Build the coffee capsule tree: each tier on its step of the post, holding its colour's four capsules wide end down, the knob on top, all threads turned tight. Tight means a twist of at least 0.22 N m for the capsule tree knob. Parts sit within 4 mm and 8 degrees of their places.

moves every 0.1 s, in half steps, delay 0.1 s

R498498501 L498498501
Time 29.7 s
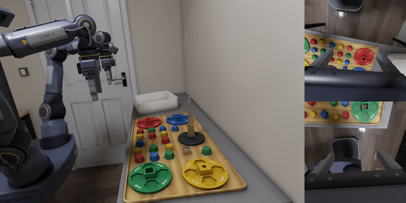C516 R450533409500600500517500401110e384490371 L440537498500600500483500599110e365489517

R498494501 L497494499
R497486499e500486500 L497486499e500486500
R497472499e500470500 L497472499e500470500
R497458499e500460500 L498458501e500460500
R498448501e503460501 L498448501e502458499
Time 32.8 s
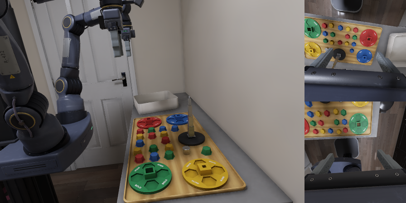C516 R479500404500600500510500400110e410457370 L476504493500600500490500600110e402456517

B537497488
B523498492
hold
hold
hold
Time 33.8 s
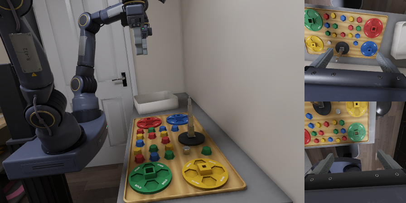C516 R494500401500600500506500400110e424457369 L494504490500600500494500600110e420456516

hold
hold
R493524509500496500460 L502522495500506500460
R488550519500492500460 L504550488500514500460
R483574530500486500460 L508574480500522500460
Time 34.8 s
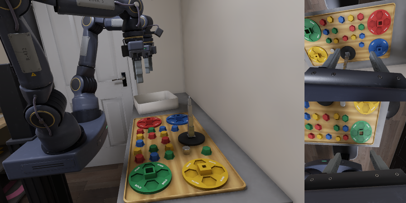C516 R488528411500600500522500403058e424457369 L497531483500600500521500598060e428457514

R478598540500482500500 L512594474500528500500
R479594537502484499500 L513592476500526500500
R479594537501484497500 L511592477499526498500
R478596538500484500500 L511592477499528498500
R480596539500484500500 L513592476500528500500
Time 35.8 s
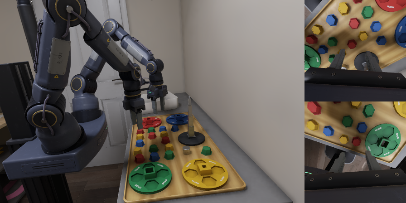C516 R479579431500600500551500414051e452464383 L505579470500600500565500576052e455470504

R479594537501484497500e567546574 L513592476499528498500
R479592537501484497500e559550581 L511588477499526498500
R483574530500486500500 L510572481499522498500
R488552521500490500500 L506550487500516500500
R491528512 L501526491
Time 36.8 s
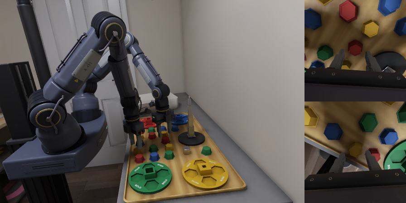C516 R473607442500600500564500423051e470478407 L509607463500600500583500555052e472487496

hold
hold
L497496499
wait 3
R500516500 L498518501
R500532500 L498534501
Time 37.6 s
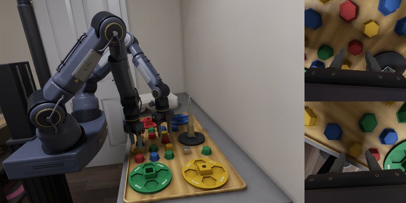C516 R473608442500600500564500423051e470479408 L509608463500600500583500555052e472488495

R498536501 L498536501
R498526501 L500526500
R497514499 L498514501
L498504501500500500500
hold
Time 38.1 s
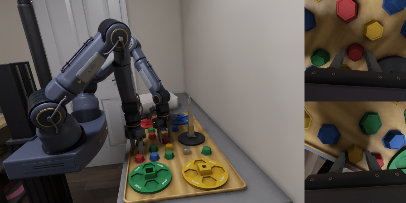C516 R473614442500600500564500423051e472483413 L509614463500600500583500555052e475492494

hold
R498498501500500500480 L498498501500500500480
hold
hold
hold
hold
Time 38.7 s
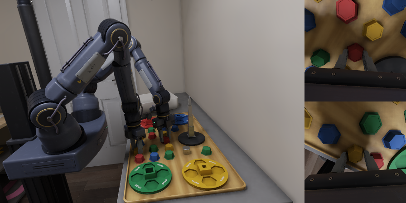C516 R473614442500600500564500423035e472483413 L509614463500600500583500555035e475492494

hold
R497494499 L497494499500500500494
R497472499499500498495 L497472499
R503450497 L496448506
R524444479 L480442533500492500500
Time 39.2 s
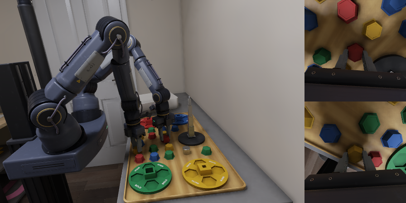C516 R474610442500600500564500423035e471481412 L509611463500600500583500555035e474490495

R552452456501502502500 L463452562500484500500
R572472440501504502500 L451472583500478500500
R578490434500506500500 L448488591500478500500
R580498433499506498500 L445498594500478500500
R581496430 L444498597500478500500
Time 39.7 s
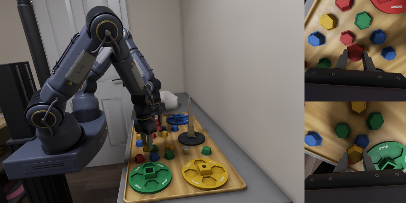C516 R490602428500600500562500421035e471478391 L498602482500600500574500568035e464479506

R579496431499504498500 L445496594501478502500
R580498433500506500500 L447498594501478502500
R582502432500506500500 L445500596500478500500
R582504432 L445502596500478500500
R580506433499504498500e517538458 L445506594502478499500
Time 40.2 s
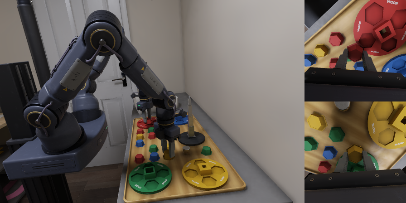C516 R514602408500600500558500419035e474486374 L482602511500600499556501583035e452472522

R577506436499506498500 L447508589502480499500
R563506445 L456506573500484500500
R545506460499502498500 L468504554501488502500
R521502482 L484502527
R506500494 L495500508500498500500
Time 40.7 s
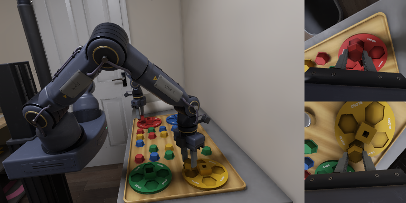C516 R529604396500600500556500417035e477493368 L473604527500600500545500589035e446472531

hold
R498498501
hold
hold
R498518501 L498520501
R499536503503502501500 L498542501
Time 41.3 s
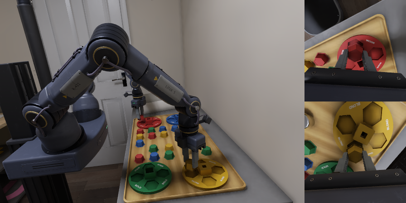C516 R529605396501600500556500417035e478494368 L472606528500600500545501589035e447473531

R501544502 L500546500
R499536498 L499532498
R497520497 L497516499
hold
hold
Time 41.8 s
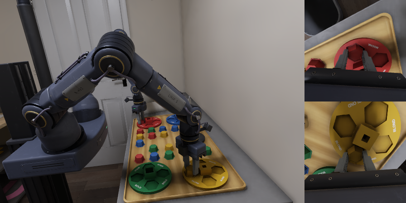C516 R529612396500600502555501416035e480499368 L472613528500600499545501589035e454479531

hold
R497494499
R497480499
R498478501 L497500499499500498500
hold
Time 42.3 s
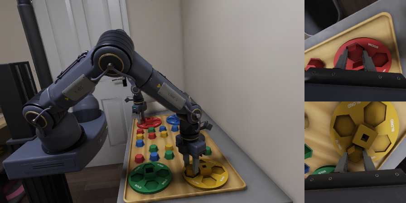C516 R529609396500600501555501416035e479497368 L473613528500600499545500589035e454478531

hold
hold
R497500499493500505500
R497502499488500507500
R500504500489500506500
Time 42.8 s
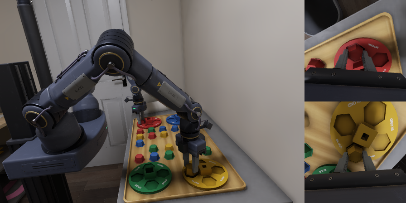C516 R529609396497600496555499416035e480497371 L473613527500600499545500589035e454478531

R498504501
R498508501
R498510501
R497512499
R497512499
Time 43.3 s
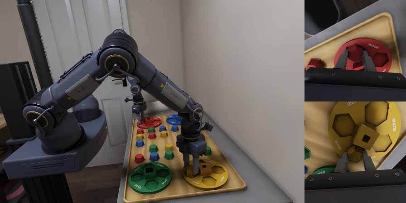C516 R529612396496600495555498416035e482499372 L473613527500600499545500589035e454478531

hold
hold
hold
R500500500500498500516 L498500501500500500516
hold
hold
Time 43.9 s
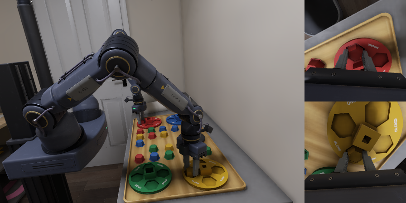C516 R529613396496600494556498417035e482500372 L472613528500600499545501589035e454478531

hold
hold
hold
R498482501 L497486499
R498456501 L497464499
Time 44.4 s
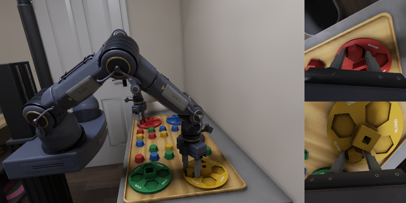C516 R529612396496600494556498417051e482499372 L472613528500600499545501589051e453478531

R490442520501500497500 L506448487500494500500
R477450555503496497500 L516448467500484500500
R467466584504492499500 L528460447500474500500
R463482598502492499500e500484540 L535478437500470500500
R463492605504492499500 L538492429500468500500
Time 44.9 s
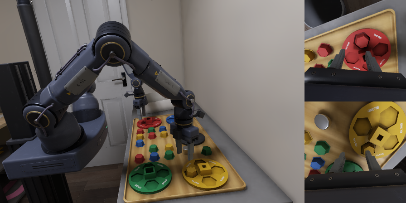C516 R524602409498600496559498419051e479491376 L477602519500600499532500595051e447471527

R461500603504492499500 L536500428500468500500
R461506603504492499500 L537508427500468500500
R462518601504492499500 L535516432500468500500
R466524589504492499500 L531522440500472500500
R474524569 L522522456500478500500
